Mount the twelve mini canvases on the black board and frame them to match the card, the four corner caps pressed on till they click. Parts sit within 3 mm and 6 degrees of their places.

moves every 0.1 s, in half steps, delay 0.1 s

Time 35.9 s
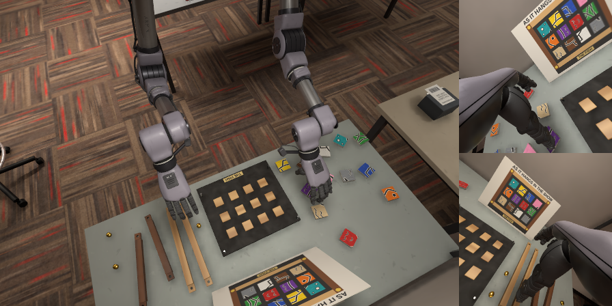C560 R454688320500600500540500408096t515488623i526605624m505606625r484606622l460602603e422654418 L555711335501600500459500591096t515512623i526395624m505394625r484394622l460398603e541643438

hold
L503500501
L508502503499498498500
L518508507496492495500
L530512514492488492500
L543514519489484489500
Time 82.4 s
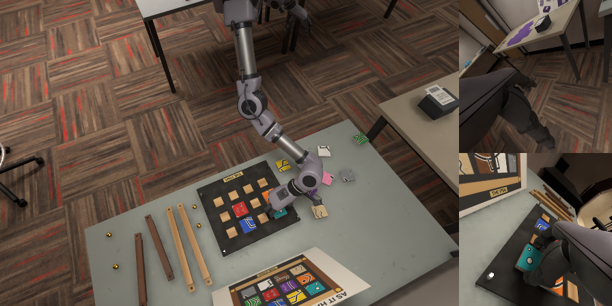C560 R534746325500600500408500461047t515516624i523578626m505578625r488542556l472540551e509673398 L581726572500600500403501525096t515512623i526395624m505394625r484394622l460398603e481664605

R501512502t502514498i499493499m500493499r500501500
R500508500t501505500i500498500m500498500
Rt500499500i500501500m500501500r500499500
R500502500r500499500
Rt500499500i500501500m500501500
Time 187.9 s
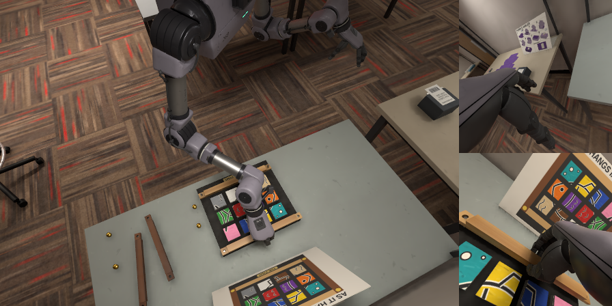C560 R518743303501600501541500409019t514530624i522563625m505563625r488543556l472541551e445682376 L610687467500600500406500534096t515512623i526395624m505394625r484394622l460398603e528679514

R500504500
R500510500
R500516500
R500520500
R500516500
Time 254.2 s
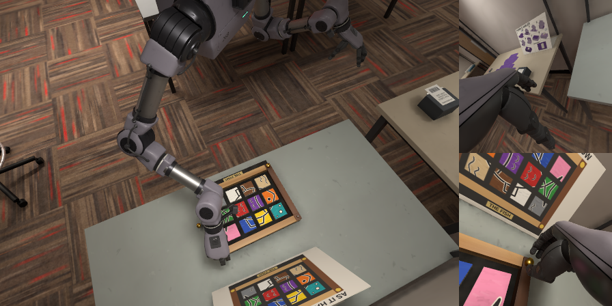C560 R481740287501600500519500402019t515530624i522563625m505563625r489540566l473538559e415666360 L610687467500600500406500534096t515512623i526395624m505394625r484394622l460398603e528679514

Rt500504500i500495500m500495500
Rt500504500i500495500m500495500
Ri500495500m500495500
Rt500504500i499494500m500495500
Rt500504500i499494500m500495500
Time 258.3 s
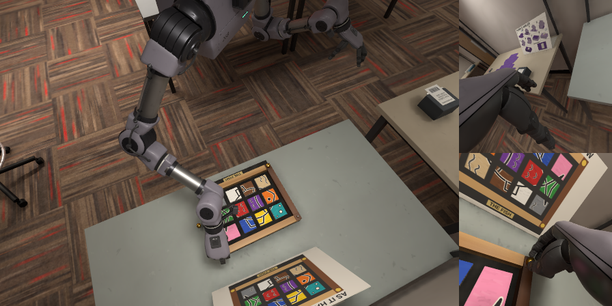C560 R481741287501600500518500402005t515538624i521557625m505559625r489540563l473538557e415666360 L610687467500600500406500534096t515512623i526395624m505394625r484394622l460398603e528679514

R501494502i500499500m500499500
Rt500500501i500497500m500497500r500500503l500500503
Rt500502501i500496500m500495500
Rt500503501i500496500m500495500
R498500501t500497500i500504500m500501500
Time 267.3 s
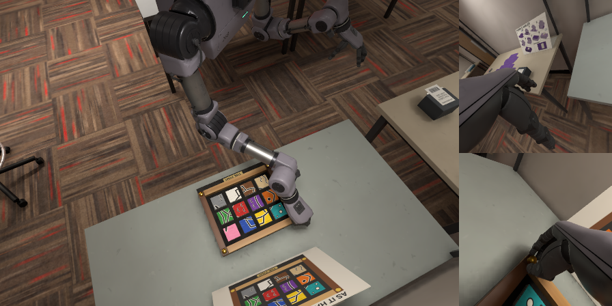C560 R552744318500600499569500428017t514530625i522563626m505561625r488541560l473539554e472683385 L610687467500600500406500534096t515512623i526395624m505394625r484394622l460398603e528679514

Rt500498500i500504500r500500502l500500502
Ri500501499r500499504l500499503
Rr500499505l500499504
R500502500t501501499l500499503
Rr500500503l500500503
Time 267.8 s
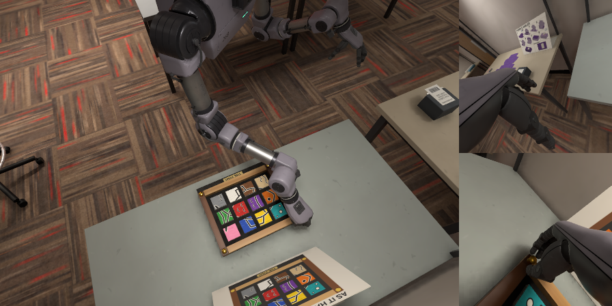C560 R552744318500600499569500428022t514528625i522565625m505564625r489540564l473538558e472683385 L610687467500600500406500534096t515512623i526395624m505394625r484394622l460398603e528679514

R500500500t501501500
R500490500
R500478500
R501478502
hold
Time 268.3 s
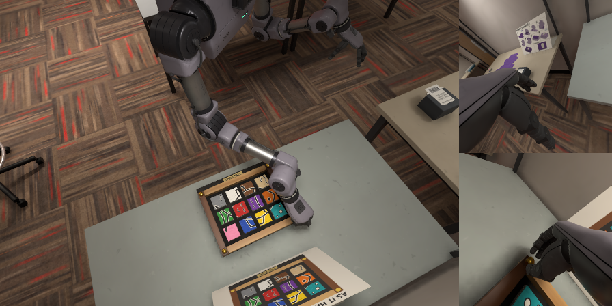C560 R552741318500600499569499428021t515529625i522565625m505564625r489540566l473538560e472683386 L610687467500600500406500534096t515512623i526395624m505394625r484394622l460398603e528679514

R500498500
hold
Rm500501500
Rt500504500i500498500m500497500
Rt500506500i500496500m500495500
hold
Rt500505500i500496500m500495500
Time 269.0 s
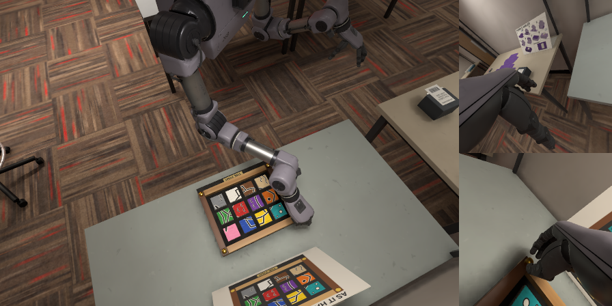C560 R552740318500600499569499428014t515533625i522563625m505561625r489540566l473538560e472683386 L610687467500600500406500534096t515512623i526395624m505394625r484394622l460398603e528679514

Rt500505500i500496500m500495500
Rt500505500i500496500m500495500
Rt500505500i500496500m500495500
Rt500505500i500496500m500495500
Ri500495500m500496500
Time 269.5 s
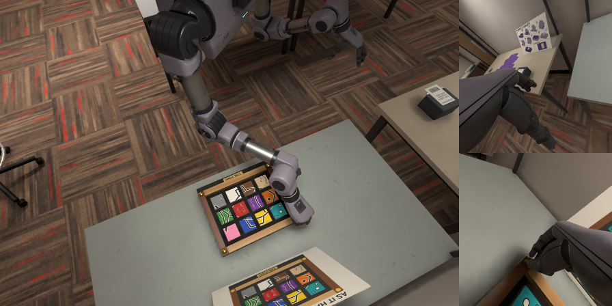C560 R552740318500600499569499428002t515539625i521558625m505555625r489540566l473538560e472683386 L610687467500600500406500534096t515512623i526395624m505394625r484394622l460398603e528679514

Ri500495500
hold
Rt501509497i500496499m500496498r500500499l500500499
R500502500t502520492i499492496m500491495r500500497l500500497
Rt503528487i499487494m500487493
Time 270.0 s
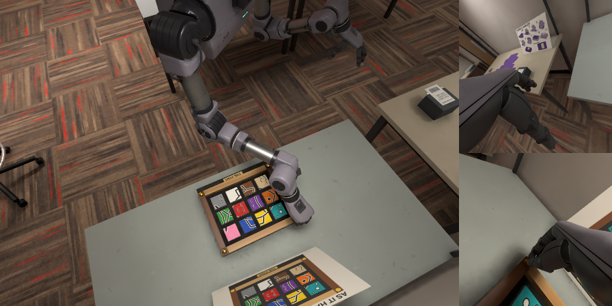C560 R552740318500600499569500428000t515544624i521553625m505550625r489540565l473538559e472683386 L610687467500600500406500534096t515512623i526395624m505394625r484394622l460398603e528679514

Rt504531484i499485493m500486492r500500497
R500500500t504527487i499487494m500489494r500500497l500500498
R500504500t503521491i499490496m500492496l500500498
R500508500t502515494i499492497m500495497r500500497l500500498
R500510500t501509496i500495498m500497498r500501498l500501498
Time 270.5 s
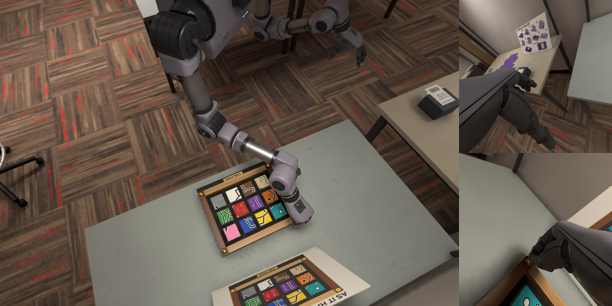C560 R552740318500600499569499428000t515545624i521553625m505548624r489540561l473538555e472683386 L610687467500600500406500534096t515512623i526395624m505394625r484394622l460398603e528679514

R500514500t501506498i500497499m500499499r500501500l500501499
Rl500500501
R498514501r500500502
Rl500500502
Rr500500502
Rr500500501l500500501
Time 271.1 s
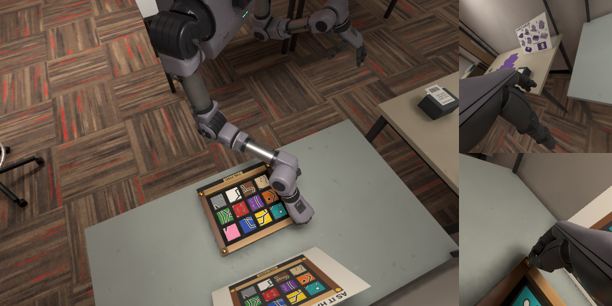C560 R552740318500600499569499428000t515543625i521554625m505549624r489541562l473538556e472683386 L610688467500600500406500534096t515512623i526395624m505394625r484394622l460398603e528679514

Rt501507497
R499510503t500503498i500500499m500502500r500499501l500500501
R499506503t500494500i501506500m500509501r500499503l500500502
R498506501t500488501i501510501m500512501r500499504l500499503
R498508501t500486501i501508501m500512501
R498512501t500487501i500505500
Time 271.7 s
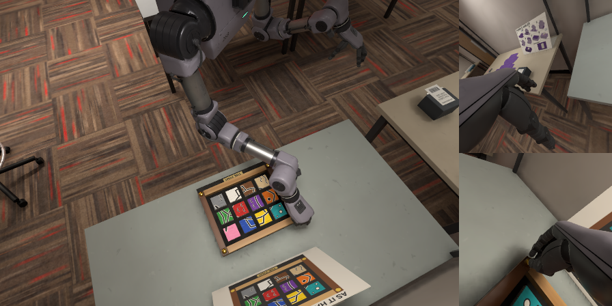C560 R552741318500600499569500428011t515535624i522562626m505560625r489540566l473537559e472683386 L610687467500600500406500534096t515512623i526395624m505394625r484394622l460398603e528679514

R498512501t500499500i500496499m500497500
R500510500t500502500i499493500
R502508499i500495500
Ri500501500m500495500
Rm500495500
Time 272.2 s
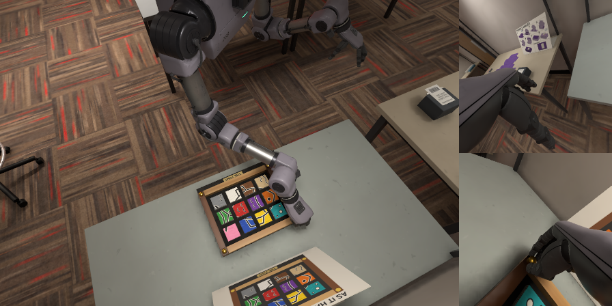C560 R552744318500600499569499428013t515531625i522559626m505557625r489540566l473537559e472683385 L610687467500600500406500534096t515512623i526395624m505394625r484394622l460398603e528679514

Rt500506499i500495499m500499500r500500499
Rm500500499r500500498l500501498
R498498501r500500497
R498492501
R500484500
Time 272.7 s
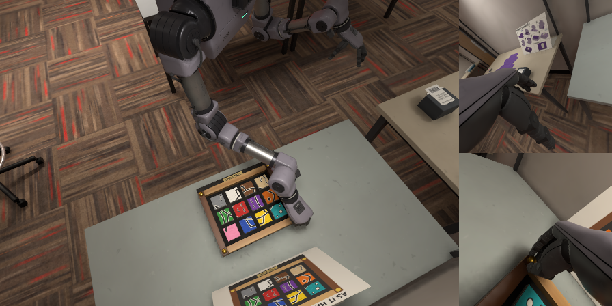C560 R552743318500600499569500428012t515532625i522560626m505557626r489540564l473538558e472683385 L610687467500600500406500534096t515512623i526395624m505394625r484394622l460398603e528679514

R500478500m500498498r500501499l500500499
R500480500
R500488500t501502499i500498499m500498499
Rm500499501
Rt500502500i500498500r500499504l500499503
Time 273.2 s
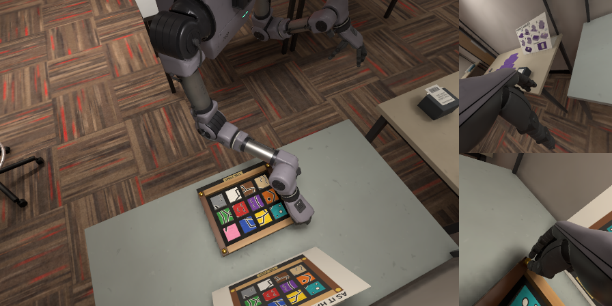C560 R552739318500600499569499428003t515537624i521554625m505555624r489541563l473538557e472683386 L610687467500600500406500534096t515512623i526395624m505394625r484394622l460398603e528679514

R500500500t500502501i500497501m500497501
Rm500496500
R500498500t500498500i500505500m500504500
R495492498500498500500t500493500i501512501m500509500
R487484495500492500500t500490500i501511500m500513500
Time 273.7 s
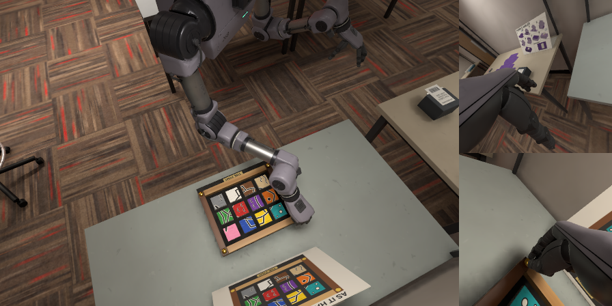C560 R552739318500600499570500428001t515538624i521554625m505554625r489540566l473537560e472683386 L610687467500600500406500534096t515512623i526395624m505394625r484394622l460398603e528679514

R467474484500480500500t500488500i501512500m500512500
R448470474500468500500t500488500i501511499m500511500
R429468467500456500500t500488500i501512500m500511500
R420468464502448499500t500489500i501512500m500511500
R417468463502446499500t500489500i501511500m500511500
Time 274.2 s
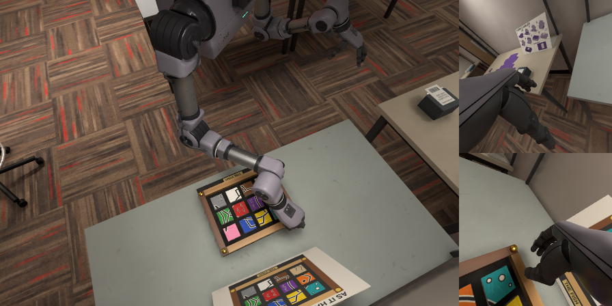C560 R536730311500600499590499456041t515519624i523575626m505575625r489540566l473537560e450682371 L610687467500600500406500534096t515512623i526395624m505394625r484394622l460398603e528679514

R419470463500448500500t500492500i501508500m500508500
R420470464502450499500m500505500
R420470464503450501500
R422470464503450501500t500499500
R422470464502450499500
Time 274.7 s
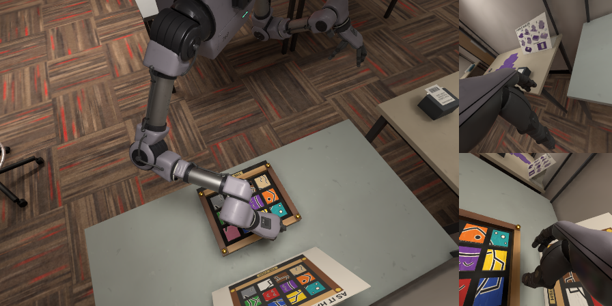C560 R517723303500600499600500498056t515511624i524583626m505583625r489540566l473537560e427666348 L610688467500600500406500534096t515512623i526395624m505394625r484394622l460398603e528679514

R419470463502450499500
R422470464502450499500
R429472465502454499500
R439474469503462501500
R462484481503476501500
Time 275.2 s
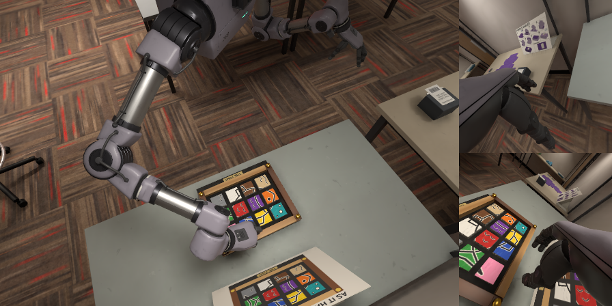C560 R496715293501600499591500542057t515511624i524583626m505583625r489540566l473537560e416634325 L610687466500600500406500534096t515512623i526395624m505394625r484394622l460398603e528679514

R481492491500488500500
hold
hold
hold
hold
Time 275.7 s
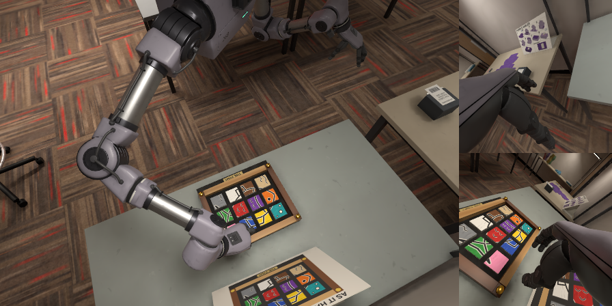C560 R492714292501600500587499550057t515511624i524583626m505583625r489540566l473537560e416629322 L610687467500600500406500534096t515512623i526395624m505394625r484394622l460398603e528679514

hold
hold
hold
hold
hold
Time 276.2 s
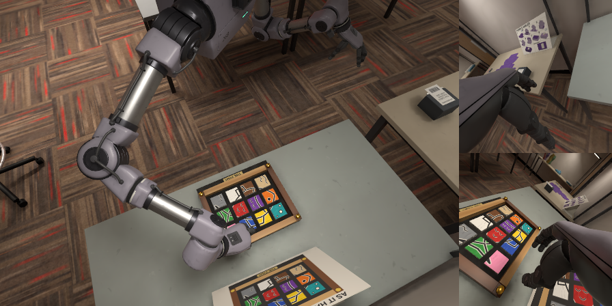C560 R492714292501600500587500550057t515511624i524583626m505583625r489540566l473537560e416629322 L610687467500600500406500534096t515512623i526395624m505394625r484394622l460398603e528679514

done
